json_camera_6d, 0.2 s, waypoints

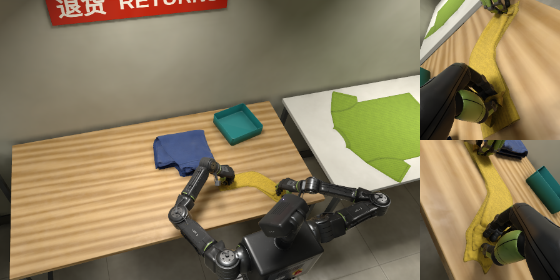R 372 288 1949, -12 61 79, -78 -55 30, 9, tips 15 36 124, 21 60 125, 4 60 125, -12 60 122, -28 60 110. L 87 227 1969, -3 62 78, -95 22 -22, 1, tips 16 -42 122, 21 -58 125, 4 -58 125, -12 -57 121, -28 -59 110. Base. Camera 1673, 8 -64 -77
{"right": {"position": [0.372, 0.288, 1.949], "rotation": [-0.614, 0.577, -0.539, -0.780, -0.546, 0.304], "gripper": 0.009, "thumb": [0.015, 0.036, 0.124], "index": [0.021, 0.060, 0.125], "middle": [0.004, 0.060, 0.125], "ring": [-0.012, 0.060, 0.122], "little": [-0.028, 0.060, 0.110]}, "left": {"position": [0.087, 0.227, 1.969], "rotation": [0.311, 0.748, -0.587, -0.950, 0.225, -0.216], "gripper": 0.001, "thumb": [0.016, -0.042, 0.122], "index": [0.021, -0.058, 0.125], "middle": [0.004, -0.058, 0.125], "ring": [-0.012, -0.057, 0.121], "little": [-0.028, -0.059, 0.110]}, "base": [0.000, 0.000, 0.000]}

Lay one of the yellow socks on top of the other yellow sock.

{"right": {"position": [0.375, 0.290, 1.947], "rotation": [-0.614, 0.576, -0.539, -0.780, -0.546, 0.305], "gripper": 0.020, "thumb": [0.015, 0.030, 0.124], "index": [0.021, 0.064, 0.125], "middle": [0.004, 0.064, 0.125], "ring": [-0.012, 0.065, 0.122], "little": [-0.027, 0.066, 0.110]}, "left": {"position": [0.085, 0.227, 1.968], "rotation": [0.310, 0.748, -0.586, -0.950, 0.225, -0.216], "gripper": 0.018, "thumb": [0.015, -0.029, 0.125], "index": [0.021, -0.064, 0.126], "middle": [0.004, -0.063, 0.126], "ring": [-0.012, -0.064, 0.121], "little": [-0.028, -0.065, 0.110]}, "base": [0.000, 0.000, 0.000]}
